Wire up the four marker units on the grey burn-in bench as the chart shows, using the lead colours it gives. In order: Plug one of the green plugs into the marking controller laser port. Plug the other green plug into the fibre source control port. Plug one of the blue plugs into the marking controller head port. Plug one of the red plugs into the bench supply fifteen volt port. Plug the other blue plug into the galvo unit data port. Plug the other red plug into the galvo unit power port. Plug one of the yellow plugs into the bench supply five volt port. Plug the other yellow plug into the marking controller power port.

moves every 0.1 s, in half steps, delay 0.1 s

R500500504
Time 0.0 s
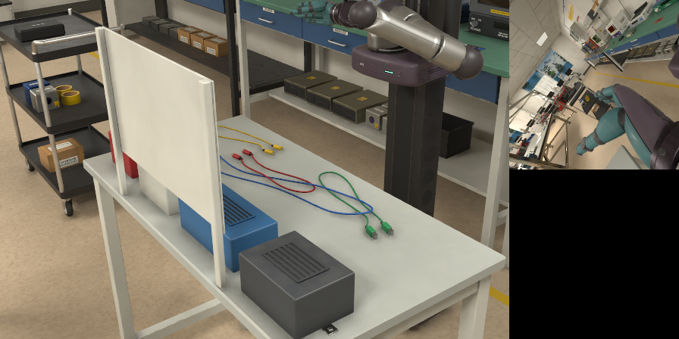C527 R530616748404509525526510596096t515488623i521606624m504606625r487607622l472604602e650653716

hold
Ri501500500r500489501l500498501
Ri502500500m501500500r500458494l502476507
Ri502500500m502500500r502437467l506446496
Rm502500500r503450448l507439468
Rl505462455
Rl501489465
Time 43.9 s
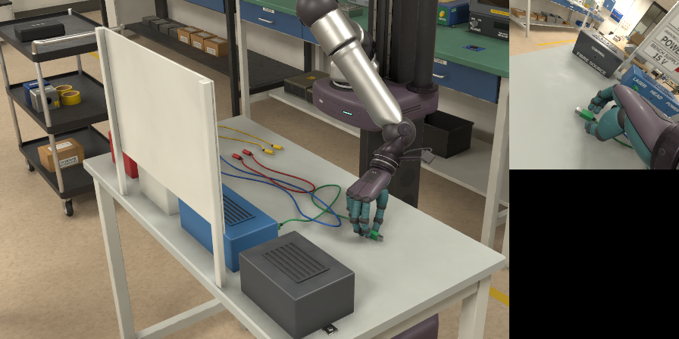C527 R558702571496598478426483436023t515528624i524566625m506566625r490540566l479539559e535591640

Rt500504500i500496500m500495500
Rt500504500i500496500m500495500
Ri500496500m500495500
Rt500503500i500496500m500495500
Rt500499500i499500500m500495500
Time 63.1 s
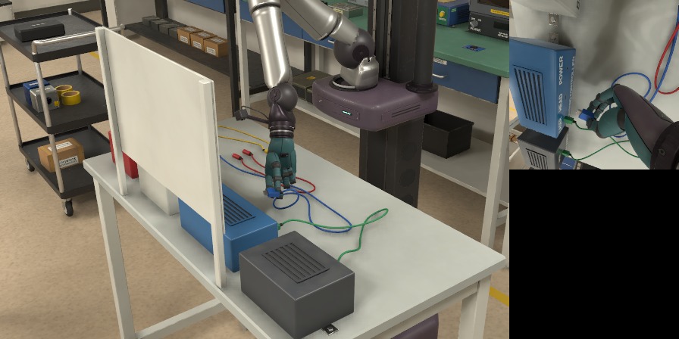C527 R507687593504531405484594530006t515535624i524557625m505555625r490543556l478542551e503579692

Re492510496
hold
hold
hold
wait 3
R500498504
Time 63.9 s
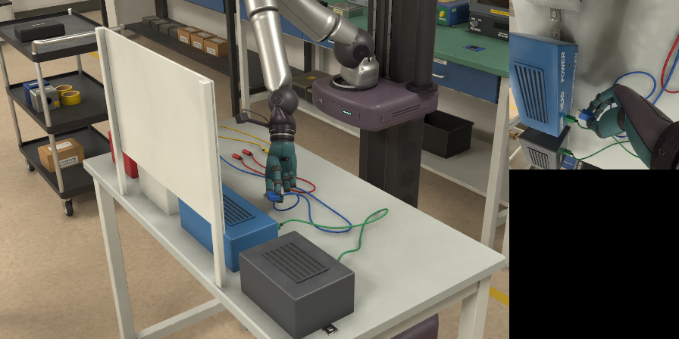C527 R507687591504530405484594529006t515535624i524557625m505555625r490543556l478542551e500582691

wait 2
R494506504500492496500
R490516501500486492500
R478518497499480488500
R468520492497472484500
R458520491497466482500
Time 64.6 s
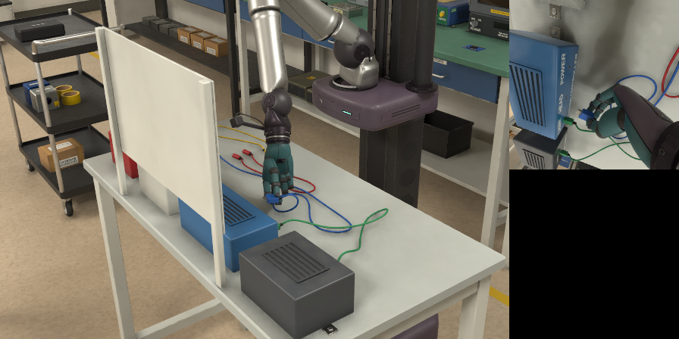C527 R506690591510530405486595528006t515535624i524557625m505555625r490543556l478542551e505578686

R458522495497464480500
R464524502501468482500
R474520504501476486500
R484514503501482490500
hold
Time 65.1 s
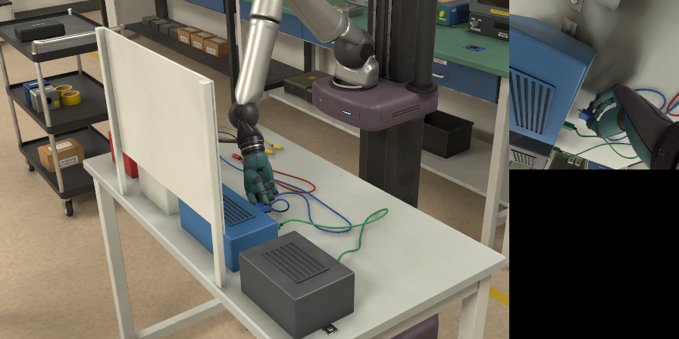C527 R499694589533526409492597524006t515534624i524557625m505555625r490543556l478542551e512579671

hold
hold
hold
R500498502
R494500498
R490500493498498498500
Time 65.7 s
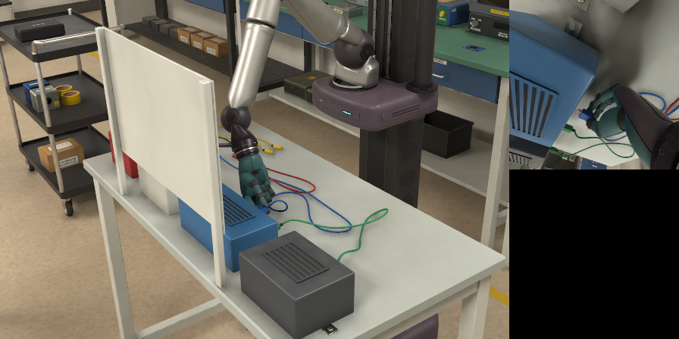C527 R498695590538525411493597524006t515534624i524557625m505555625r490543556l478542551e511581670

R489500491
R489500491
R488498493
R488498493
hold
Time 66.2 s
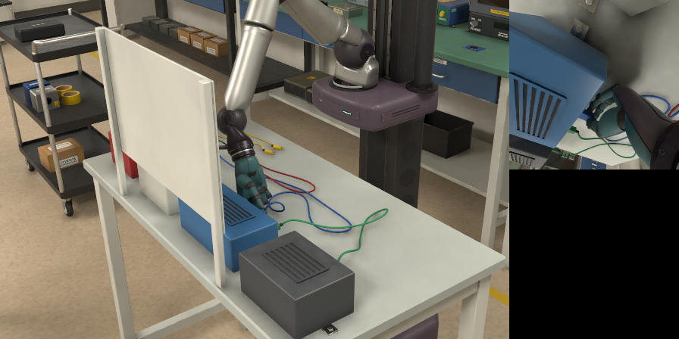C527 R496695588539524411494597524006t515534624i524557625m505555625r490543556l478542551e510582669

hold
hold
hold
R492496498t504528488i497486494m500487493
R488496495t505531486i497484493m500485492
R485494491
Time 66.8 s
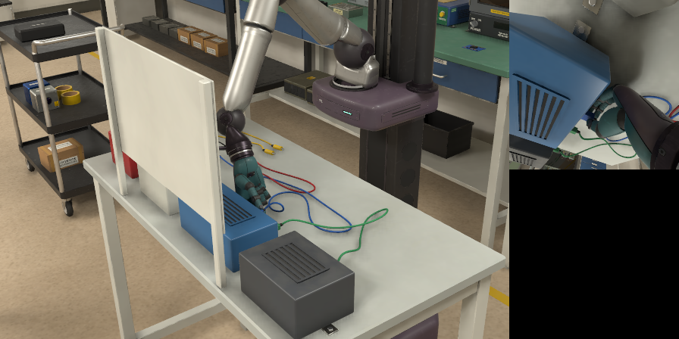C527 R495695587539524411494597524006t514535624i524557625m506555625r490543556l478542551e510583668

R481494489t505531486
R477492487t504532486i496484494
R473492486m496484492
hold
Rt504533485i495483493
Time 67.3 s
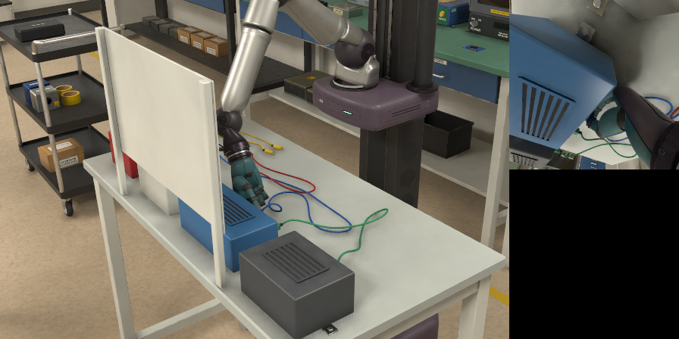C527 R494695586540524412495597524005t515535624i525556625m509555625r490543556l478542551e510584667

R484492493
R488492495
R490494495
R490494495
hold
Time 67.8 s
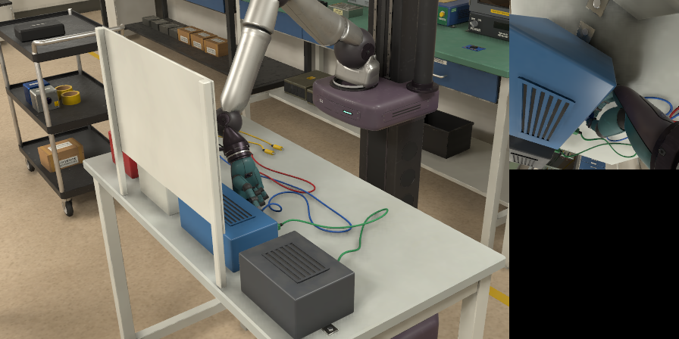C527 R494695586540524412495597524005t515535624i525556626m509555625r490543556l478542551e509584667

hold
R494494500
R500496504
R504496504
R504498506
hold
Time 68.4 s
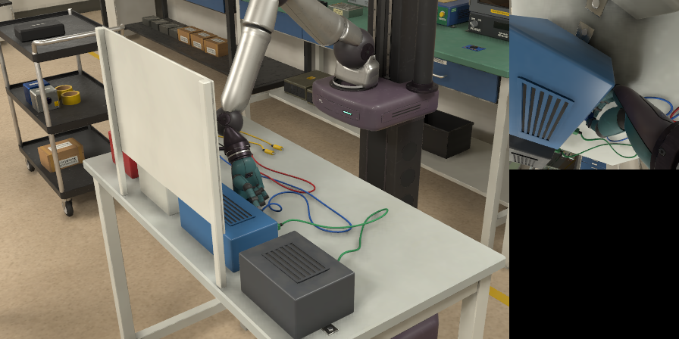C527 R494695587539524411494597524005t515535624i525557626m509555626r490543556l478542551e509583668

hold
hold
R504496504t503530487i495484494m496485492r500500501l500500501
R504496504500500502500t501516494i497494497m497494496r500499502l501498504
R504494504508500506500t500499499i500505499m498506499r500498505l501498506
R504492504515500511500t499493500i500509500m499511500r500498508l501498506
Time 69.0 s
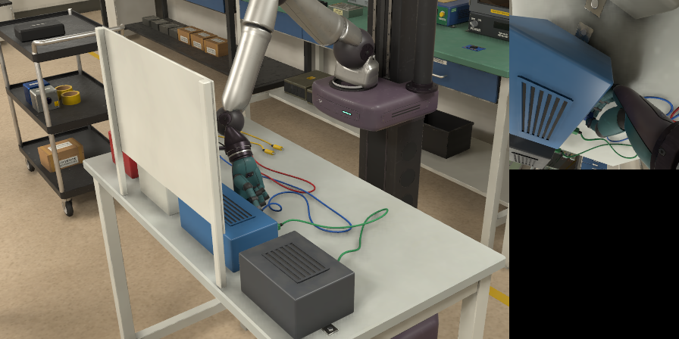C527 R494695587539524411494597524006t516535624i524557626m509555626r490543557l478541552e510583668

R501488510527500518500t499492500i500508499m500511500l500499504
R497480520531502522500t499493501i499505500m499507501r500499505l500499503
R495454552529504524500t500497500m499502500r500500502
R497426584524508528500t500500501r500500501
R516400601526516536500t500501500i500499500
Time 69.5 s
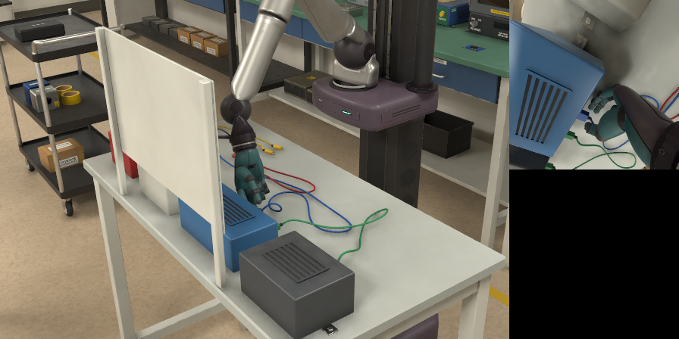C527 R494692591534544417482590540025t515527624i523567625m507567625r490540566l479539559e521576663

R536390598531524544500m500499500
R545402583540532541500e682418533
R538420572544538535500
R520444569551544525500
R508460571555548519500
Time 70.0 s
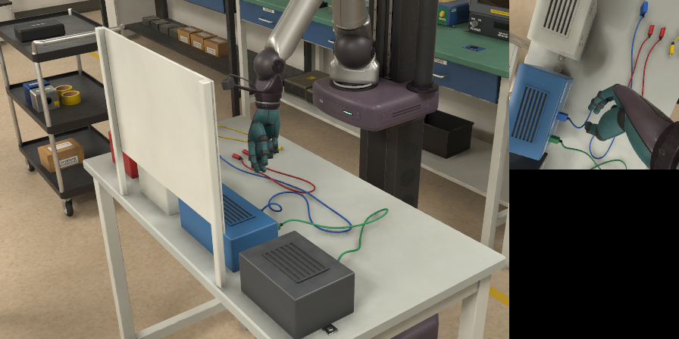C527 R499674609506568427471571564023t515528624i523566625m507566625r490540566l479539559e551558670

R499472574559552514500
R493480578557556512500
R490488592554560505500
R485492605546566501500
R482502627530570494500
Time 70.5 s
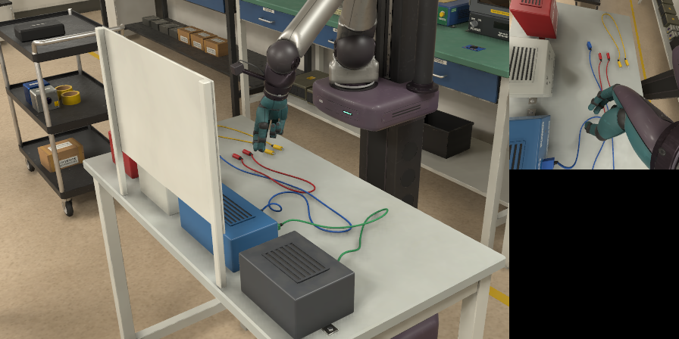C527 R498671626479589460496540591023t515528624i523566625m507566625r490540566l479539559e567560664

R481512647513572491500
R480524661499572490500
R480534665489570491500
R480548661488566493500
R481562653490562493500
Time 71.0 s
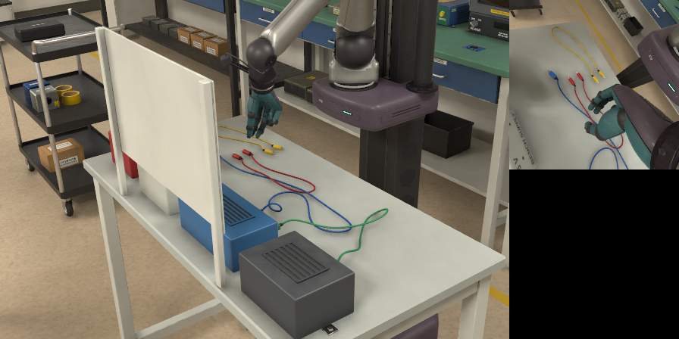C527 R493674655470593478542534584023t515528624i523566625m507566625r490540566l479539559e563560664

R482568633496552496500
R485566611500542496500
R489552581504528496500
R494538558504518496500
R498522534504510498500
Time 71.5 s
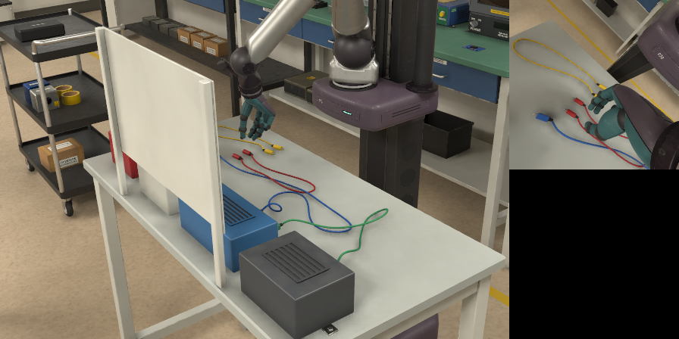C527 R490687679467593486567534566023t515528624i523566625m507566625r490540566l479539559e550564661

hold
hold
hold
R500500502
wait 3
R488508497505500486500
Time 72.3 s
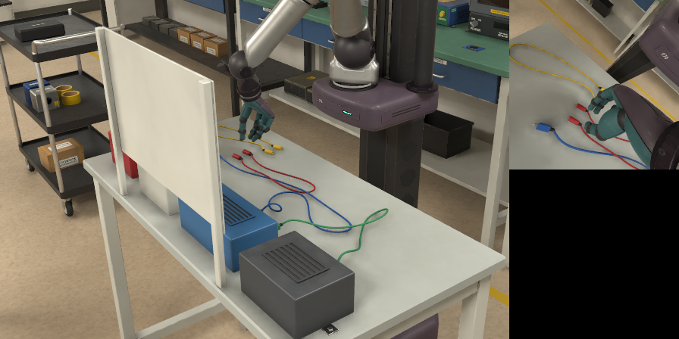C527 R489689682467594488569532565023t515528624i523566625m507566625r490540566l479539559e547566659

R474520494510500471500
R459540489515502455500
R455556487517502449500
R463562490513502455500
R474558494510500469500
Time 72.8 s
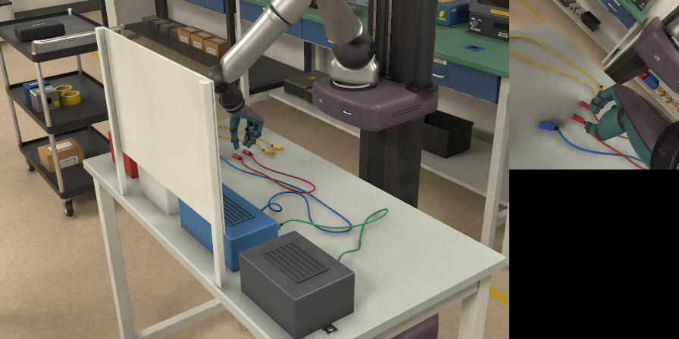C527 R484695680489599497575510566023t515528624i523566625m507566625r490540566l479539559e535577652

R488544499503500482500
R496530502
R500518502500500498500
hold
hold
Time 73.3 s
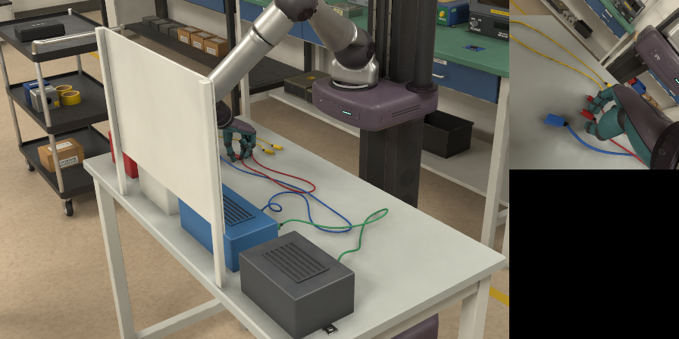C527 R482703679500600499575500566023t515528624i523566625m507566625r490540566l479539559e524588648

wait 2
Rt500505500i500496500m500495500
hold
Ri500495500m500495500
Rt500506500i500495500m500495500
Rt500506500i500495500m500495500
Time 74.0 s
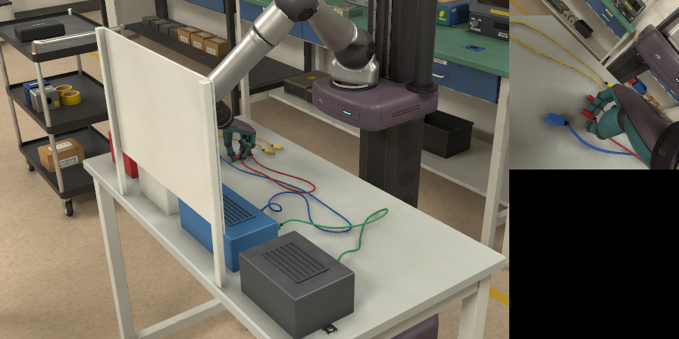C527 R482703679500600499575501566016t515530625i523562625m507561625r490540566l479539559e524588648

Rt500507499i500495500m500495500
Rt500509499i500495500m500494500
Rt500505499i500498500m500494500
Rt501508498i499498499m499498499
R502504502t502515495i499495498m499496497r500500498l500501498
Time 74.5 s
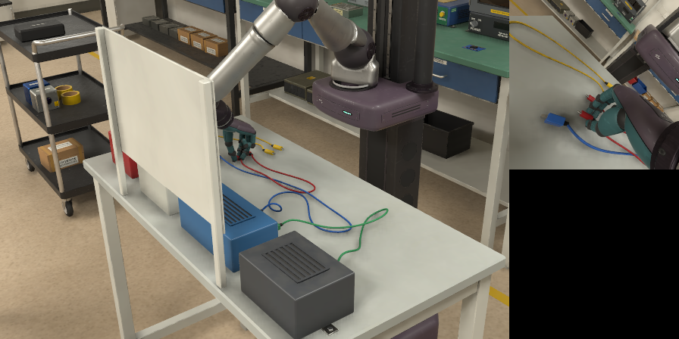C527 R482703679500600499575501566008t515532626i524556626m507554626r490540566l479539559e524588648

Rt502522492i498492496m499493495r500500497l501500497
Rt502522492i498491496l501501497
R502490502500498500500i498490496m499491495r500500497l501501497
R502466500498494502500r500500497
R498442494496482508500r500500497l500500498
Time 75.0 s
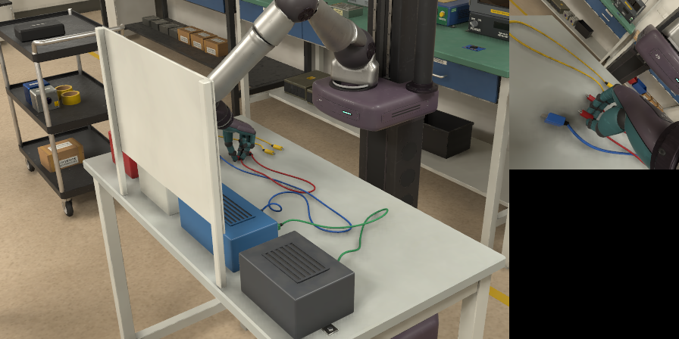C527 R482703679500600499575501566006t515535625i523556625m506555625r490540562l479540556e524588648

R495428488491464517500r500500497l500500498
R491432479489448523500
R490446475488440527500r500501497l500501498
R488462473488436529500
R486474473486436531500
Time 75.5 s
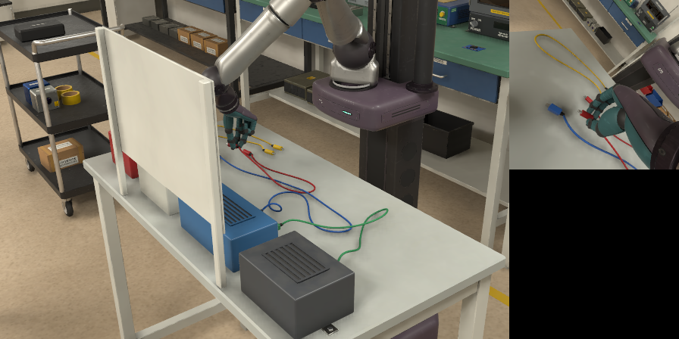C527 R480691676490599493557512582006t514535625i524556625m506555625r491541558l479540553e536576652

R486484473486436531500r499501499l500501499
R486490473486436531500
R484494473486436531500
R482496471486436529500r500501499
R474500466486436529500
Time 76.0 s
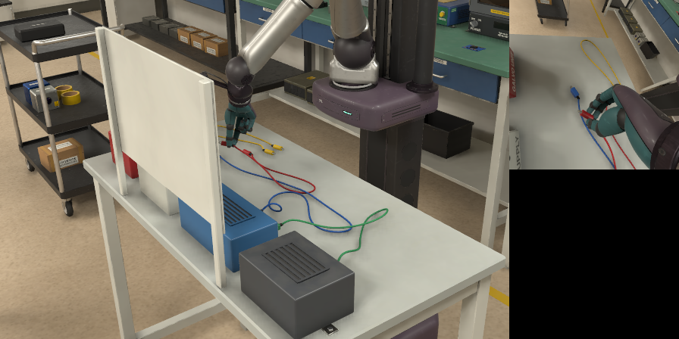C527 R477688669476594476512528595006t514535625i524556625m506555625r490542556l478542551e548567657

R466506460486436529500
R459514455486442529500
R455522453489452523500
R457524457491466517500
R464522468495480510500
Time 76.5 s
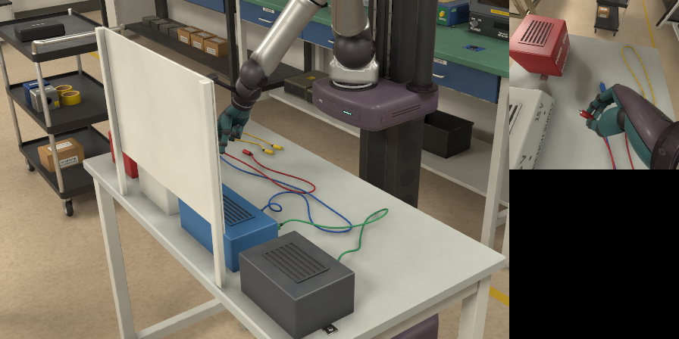C527 R470689660473586457467534588006t514535625i524556625m506554625r490543556l478542551e548566658

R475516480
R487508491498496502500
hold
hold
hold
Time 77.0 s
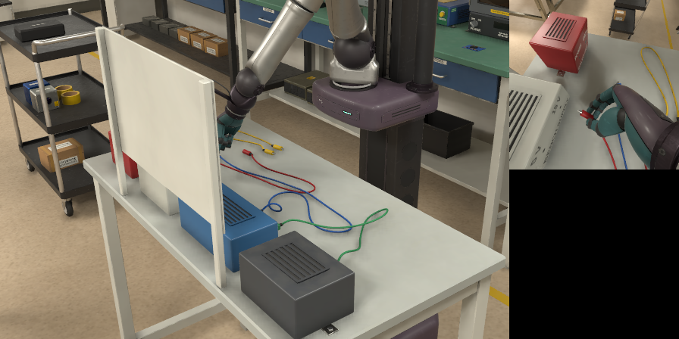C527 R465692656474584453458534584006t514535625i524556625m506554625r490543556l478542551e544569656

hold
R494498500505496490500
R486498497511492481500
R474498492516486469500
R469498490520482461500e429502544
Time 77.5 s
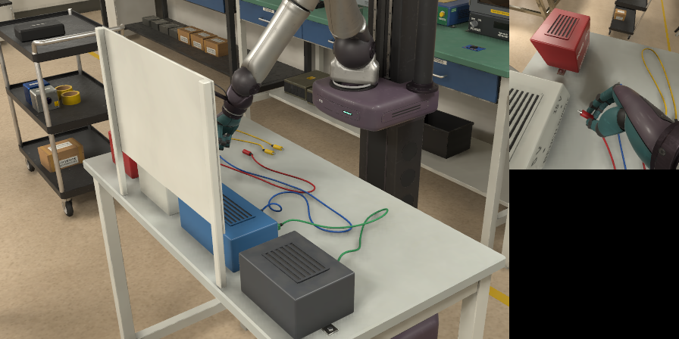C527 R464692655480587455458534584006t514535625i524556625m506554625r490543556l478542551e542568658

R467498488523480457500
R467498490523480455500
R471500490521482459500
R476500493516484465500
R482500493512488475500
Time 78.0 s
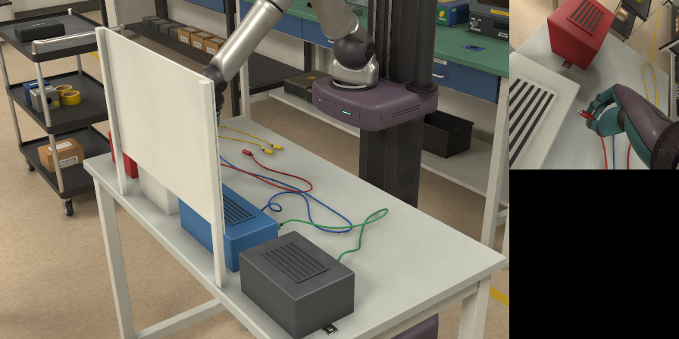C527 R459693653508594466457533584006t514535625i524556625m506554625r490543556l478542551e528571664

R488500497507492482500
R494500500505494490500
hold
hold
hold
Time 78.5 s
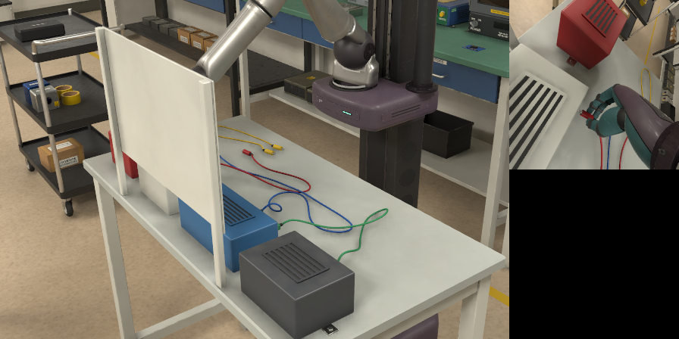C527 R457693652522594473456534583006t514535625i524556625m506554625r490543556l478542551e523574664

R492498496500502500500
R485498491
R483498489
R485498491
R488498493
R488498493
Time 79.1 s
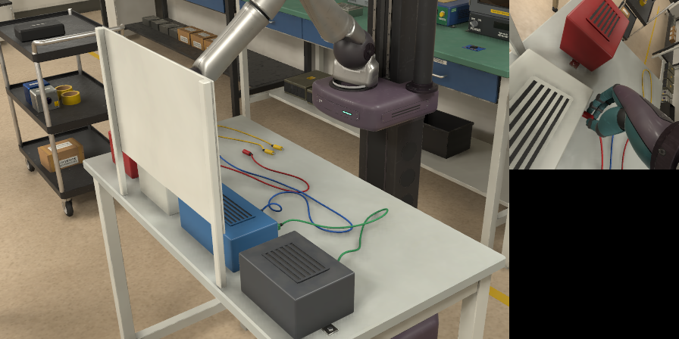C527 R454693651522594473457534583006t514535625i524556625m506554625r490543556l478542551e521576663

hold
hold
hold
hold
R492498494t504526490i498488495m500488494
R487498489t504527489i498487495
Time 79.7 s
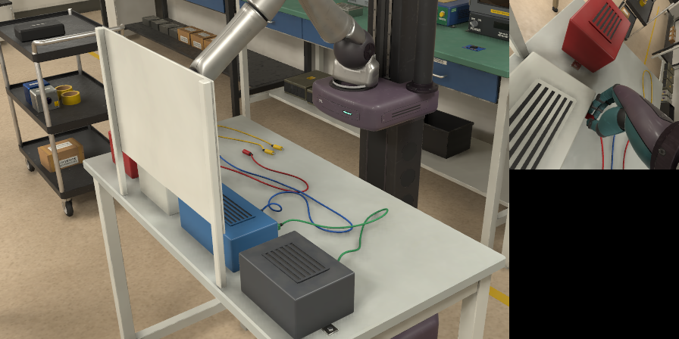C527 R453693650522594473457534584006t513535625i523556625m506555625r490543556l478542551e520577663

R483496487
R481496483i497487495
R481494481
R483496483
hold
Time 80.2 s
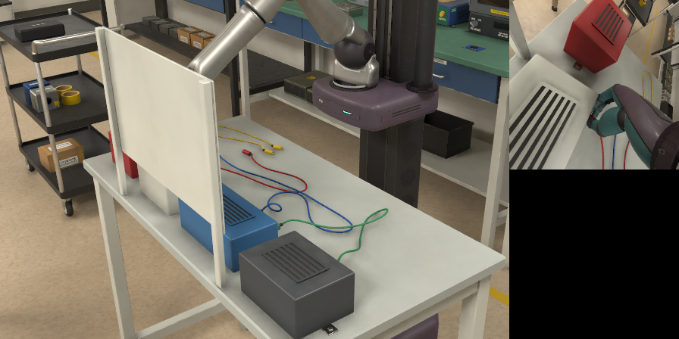C527 R452693649523594474457534584005t513535624i524556625m508555625r490543556l478542551e519579662

R485494485
R489494487
R493494492
R495494492
hold
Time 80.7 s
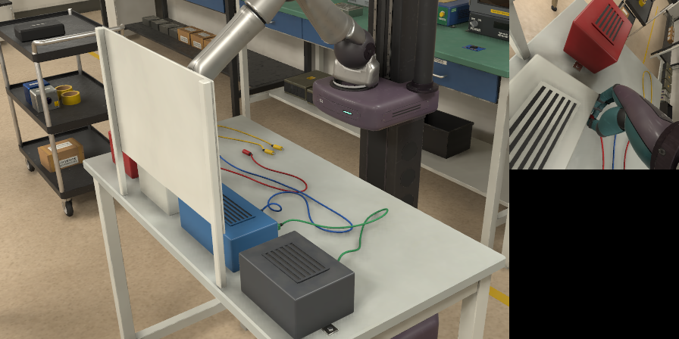C527 R452693649523594474457534584005t513536624i524556625m508555625r490543556l478542551e519579662

hold
hold
R498496496
R502496498
R504496500
R506496502
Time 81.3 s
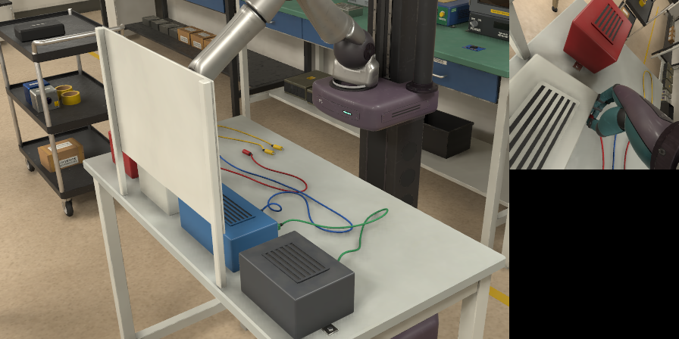C527 R452693649522594474457534584005t514536624i524556626m508555625r490543556l478542551e520578662

hold
hold
hold
R504496502500500500500t503527489
Rt502519493i498492497m498492496r500499502l500499501
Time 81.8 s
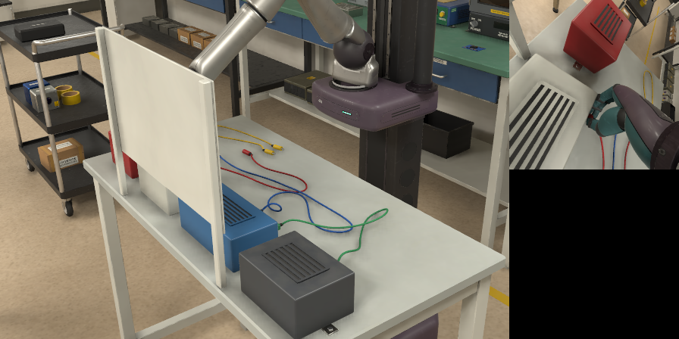C527 R453693650522594473457534584005t515536624i524556626m508555625r490543556l478542551e520577663

Rt501504498i499501499m499502499r500498506l500499502
Rt500493500i500508500m498510500l501498507
Rt500491500i500508500m499510500l501499504
Rt500491500i500507500m499508500r500500502
R500500502t500496500i500503500m500503500r500500502l500500502
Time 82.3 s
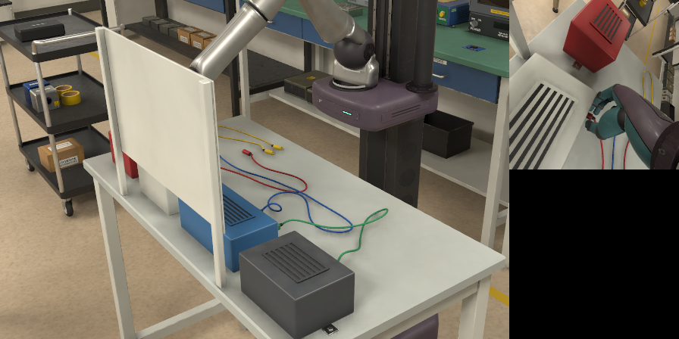C527 R453693650522594473457534584020t515529624i524564626m506565625r490541562l479540556e521577663

Rr500500502
Rt500501500r500500502
R500494504r500500502l500500501
R502484506500500504500r500500502
R513452521503500518500
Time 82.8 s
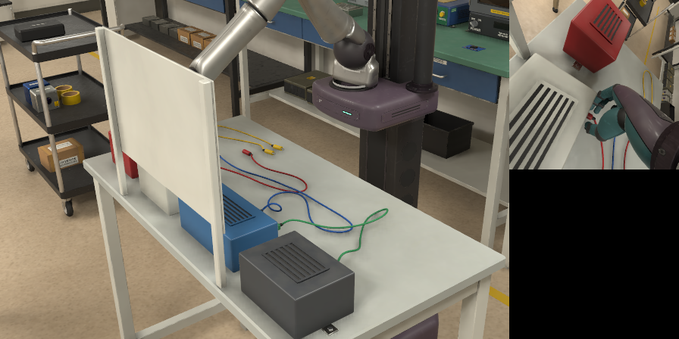C527 R453693650522594473457534584024t515528624i524566626m506566625r490540565l478540559e520577663

R530422532506498538500l500499501
R552414537508498559500
R566428534514500567500e658444476
R570448530526510562500l501500500e647480451
R562458530541520547500
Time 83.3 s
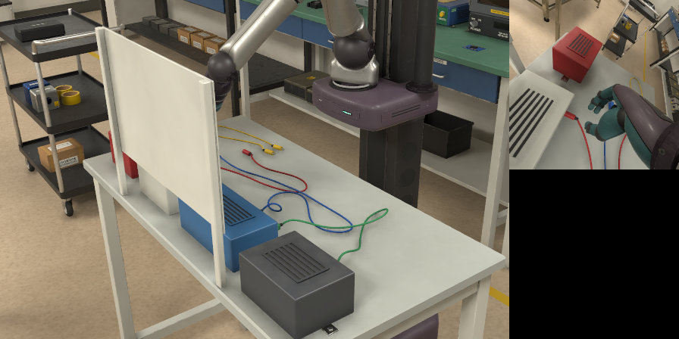C527 R458681655497597478450518584023t515528624i524566626m506566625r490540566l478539560e539566662

R544464529553534523500
R526470530558544502500
R514476531557552487500
R510484535551560479500
R511492543537568480500
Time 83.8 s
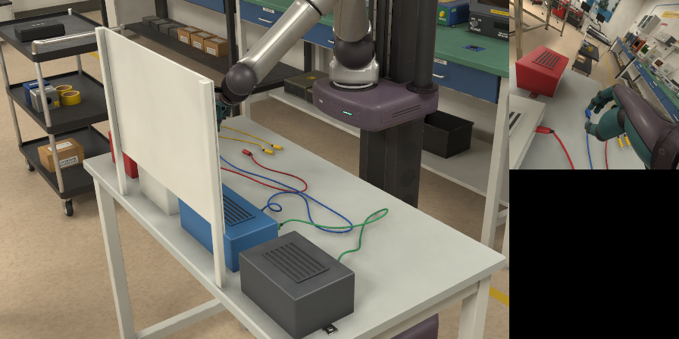C527 R466673663482597517471479593023t515528624i524566626m506566625r490540566l479539560e552572650

R515498551521572485500
R517504557496570500500
R516510559475564514500
R519514555458554529500
R519520551448546539500
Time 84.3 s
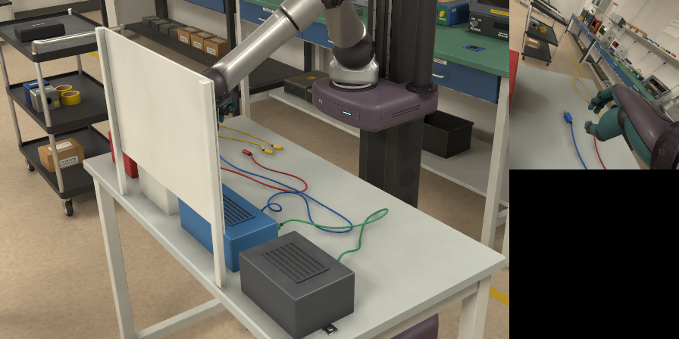C527 R469674673496597526514475596023t515528624i524566626m506566625r490540566l479539560e541580645

R519528549443538545500
R519538549445536545500
R517550547451536539500
R517560545462534530500
R512556537475528518500
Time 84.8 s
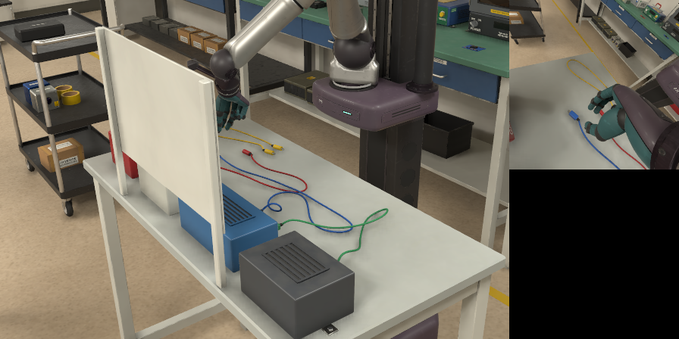C527 R472681681471596495541517590023t515528624i524566626m506566625r490540566l479539560e544569656

R510546527485520509500
R507528516
hold
hold
hold
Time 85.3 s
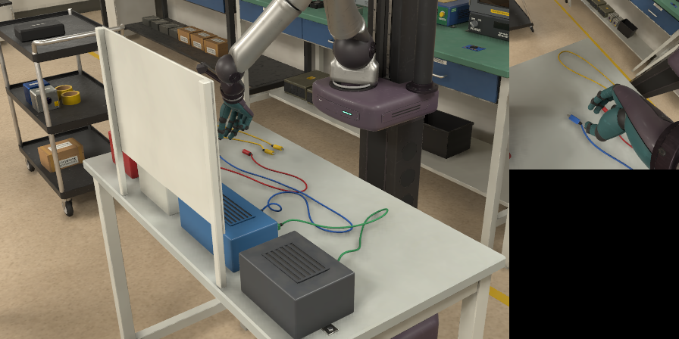C527 R473688684464593490549528583023t515528624i524566626m506566625r490540566l479539560e541570657

hold
R490504497515504485500
R478510493530508470500e447562455
R469518488543512457500
R467526488547514453500
R467534488547514451500
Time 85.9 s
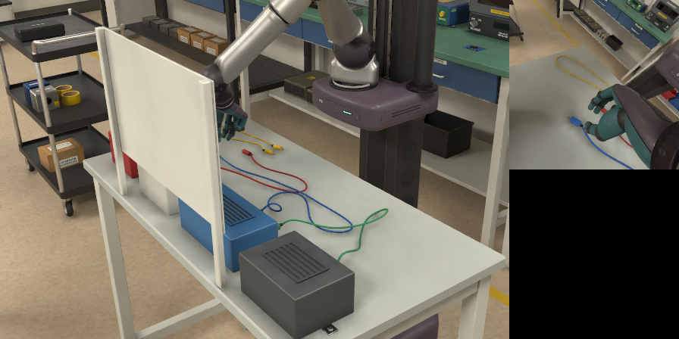C527 R471690684479598506555507583023t515528624i524566626m506566625r490540566l479539560e534577652

R469542490547514453500
R475548490539512460500
R482550495530510470500
R490542497517506481500
R496532500
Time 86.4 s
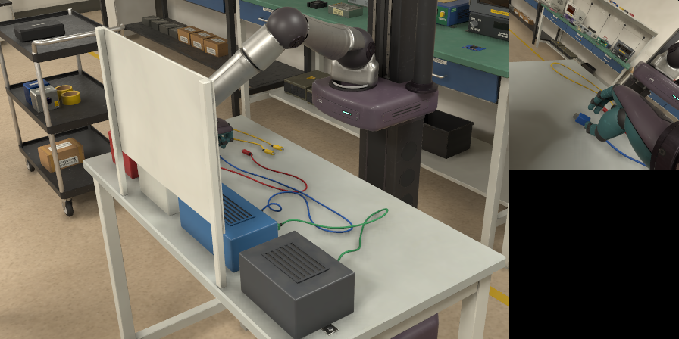C527 R466698683507594532559470575023t515528624i524566626m506566625r490540566l479539560e518603643

R498518502504500496500
hold
hold
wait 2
R498502500t500498501
R496502500
